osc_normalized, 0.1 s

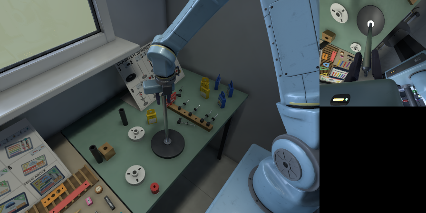R 488 -17 279, 0 0 -100, -65 -76 0, 26. Base. Camera 126 354 738, 54 -49 -69, -73 -68 -8

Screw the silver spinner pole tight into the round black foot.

[0.007, 0.001, 0.000, -0.002, 0.000, 0.114, 0.28, 0.000, 0.000, 0.000]
